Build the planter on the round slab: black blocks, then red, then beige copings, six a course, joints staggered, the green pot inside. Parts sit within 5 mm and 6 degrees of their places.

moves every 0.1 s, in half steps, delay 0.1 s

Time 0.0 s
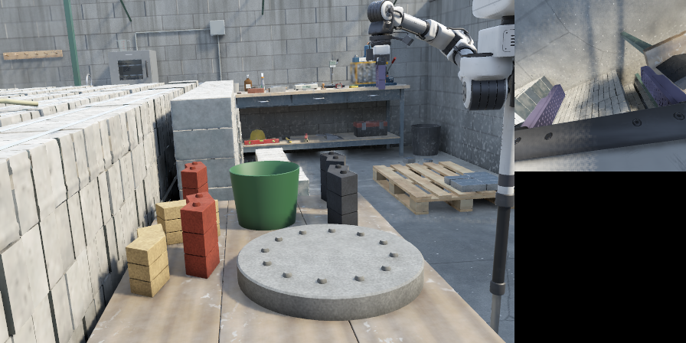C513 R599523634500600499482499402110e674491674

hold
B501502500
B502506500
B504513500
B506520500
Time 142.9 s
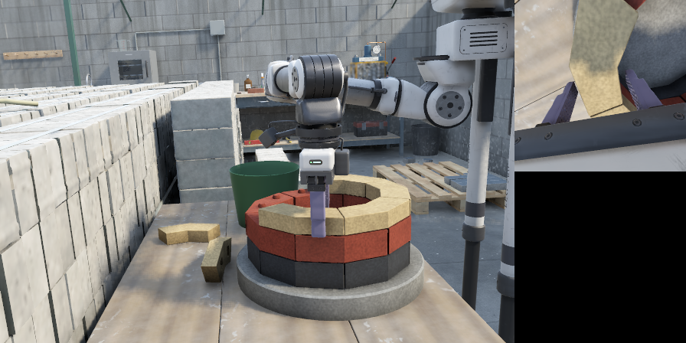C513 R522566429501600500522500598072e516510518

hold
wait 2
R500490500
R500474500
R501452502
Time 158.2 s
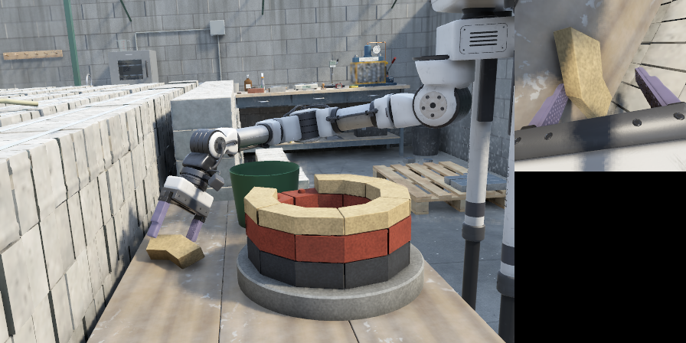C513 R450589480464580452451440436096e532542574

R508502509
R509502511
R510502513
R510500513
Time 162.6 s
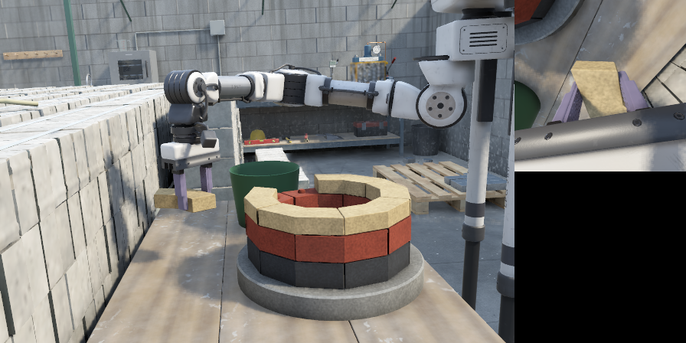C513 R470564480501600499438500422050e521513553

R621434522502430499500
R623456523502430499500
R625478522502430499500
R623492523500430500500
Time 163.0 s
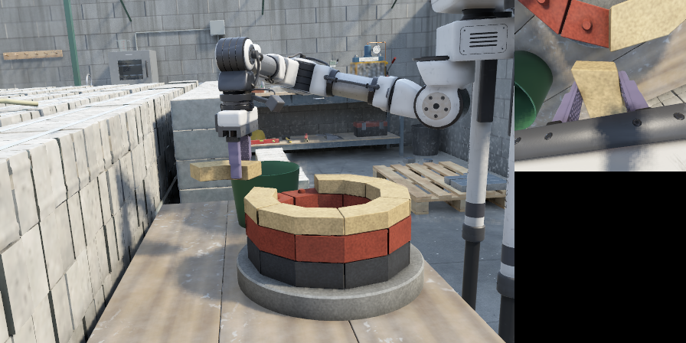C513 R499553484500600500490500401050e528508566

R613498521500434500500
R599498518499442498500e524504540
R573498512499458498500e523482529
R546500506500474500500e517476514
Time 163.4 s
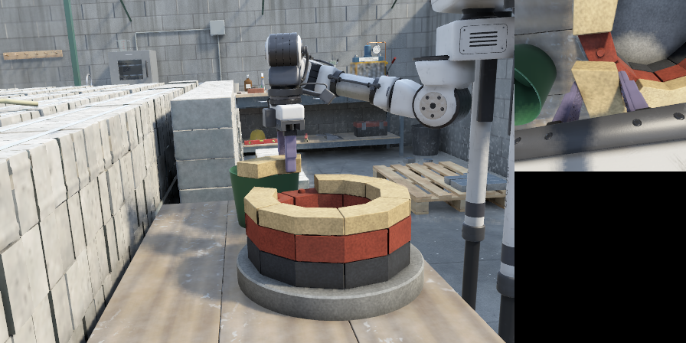C513 R516553488500600499524499403050e534508575

R520500502500488500500
hold
R500498500
hold
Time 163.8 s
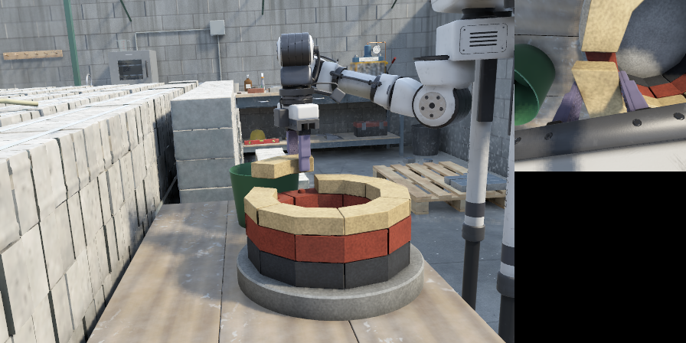C513 R519553488500600500529500404050e535507575

hold
hold
R500510500
R503524501500498500500
R506534498
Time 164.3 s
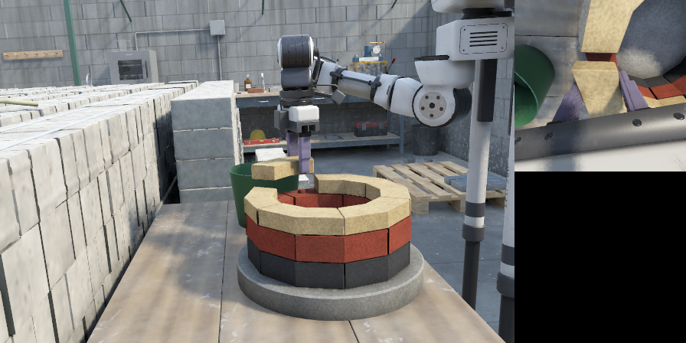C513 R519556488501600500530500405050e534508576

R504534494
R504530494
R502528495498500501522
R501522497
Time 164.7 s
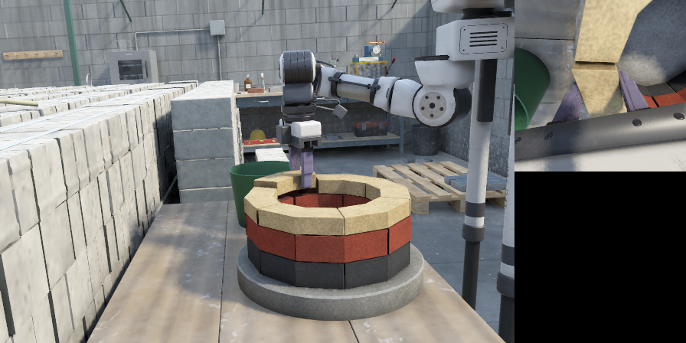C513 R520564487501600499530499405050e533511575

R500514500
R500504500501500502500
hold
hold
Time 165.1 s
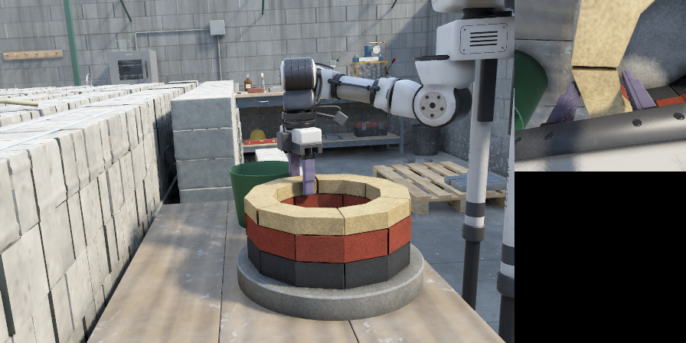C513 R520565487500600500530500405072e533512575

hold
hold
hold
R500488500
R500474500
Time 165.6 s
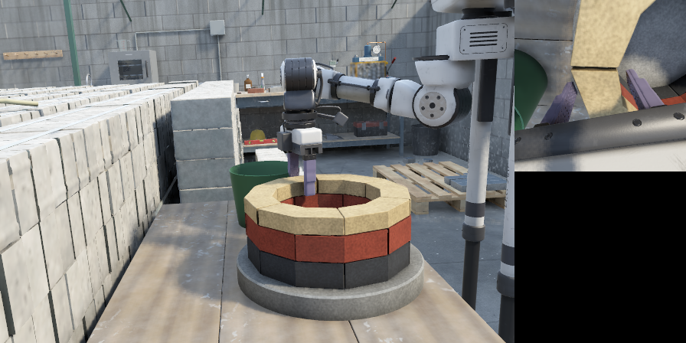C513 R520564487500600500530500405072e533512575

R501452502
R500438504
R492448521502500499500
R484470544504498500468
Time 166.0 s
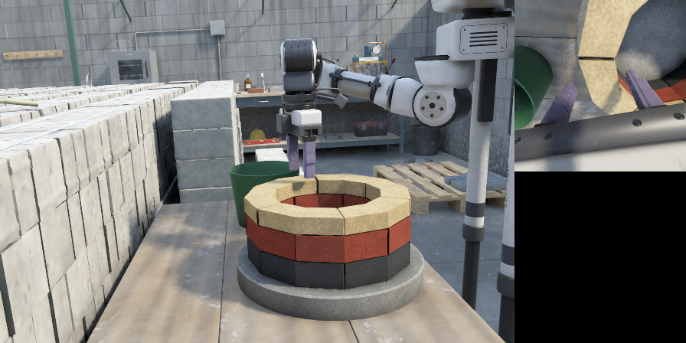C513 R519553490500600500530500405072e535507576

R472502577507498501500
R464524603510498502500e558496564
R462526610511498504500e569480564
R466514602511496504500e562484552
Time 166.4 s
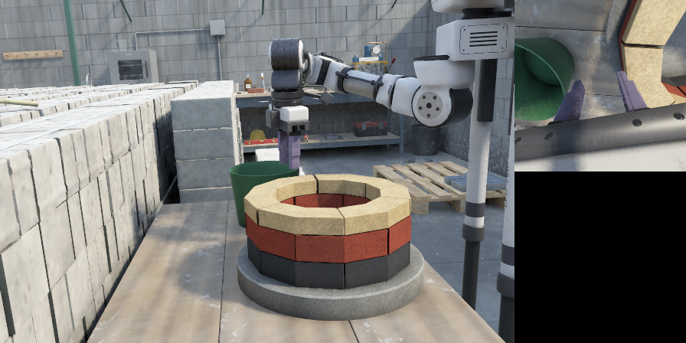C513 R512557510498600507532507406040e546505587

R474504576
R481502547505498502500
R492500521
hold
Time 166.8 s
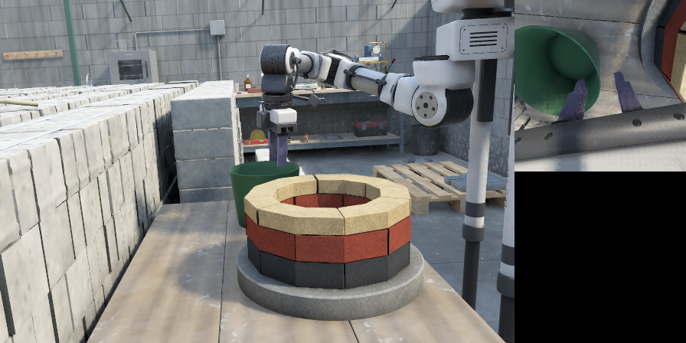C513 R509557519497600510533510406040e552505593

hold
R500500500
R500502500
R498514501
R499528503
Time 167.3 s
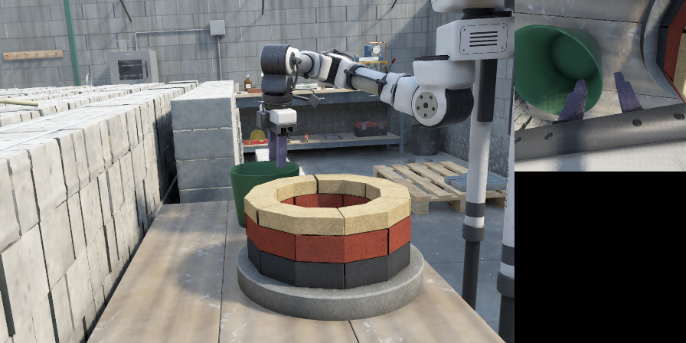C513 R509558519497599510533510406040e552506593

R498538505
R498540505500502500500
R499534503
R499526503500500500460
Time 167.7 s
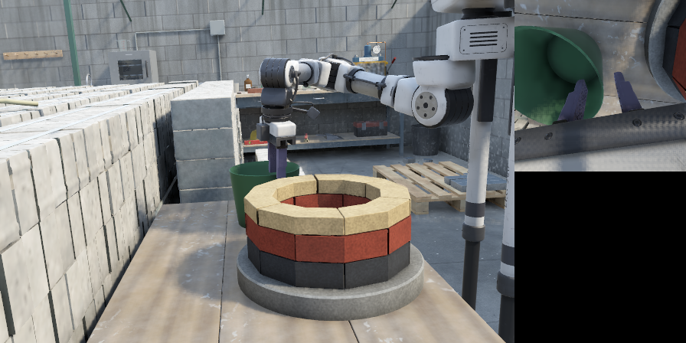C513 R509566520497599510532510406040e552510594

R499516503
R500510500
R500504500
hold
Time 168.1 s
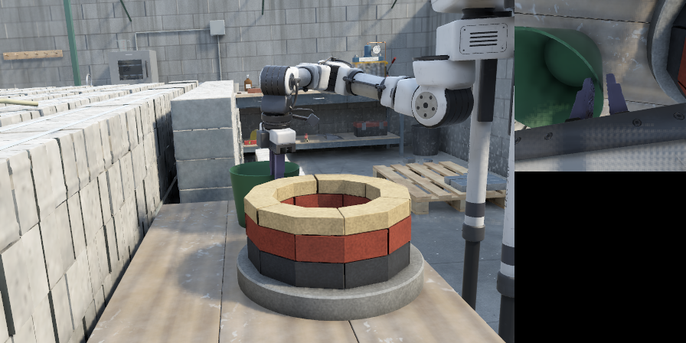C513 R509568520497599510533510406004e552511594

hold
hold
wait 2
R500488500
R500472500
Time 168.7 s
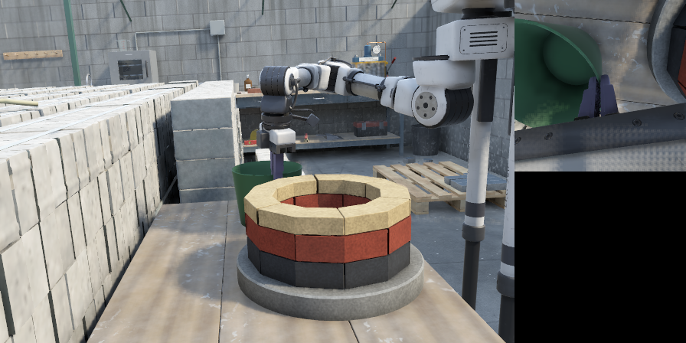C513 R509567520497600509533510406004e552511594

R500446500
R503422497
R504406485
R510398467
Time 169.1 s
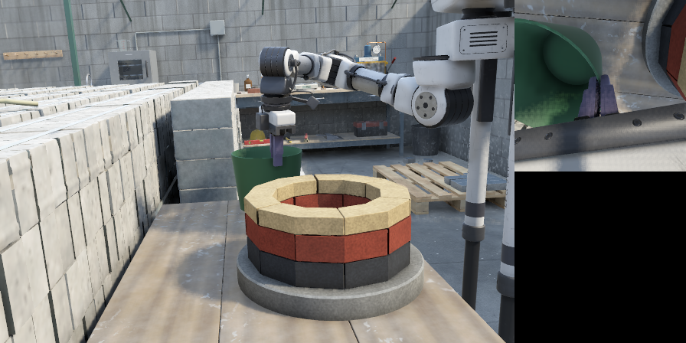C513 R509553519497600509533510406004e553503592

R521396437
R530396409
R537398388
R542404380
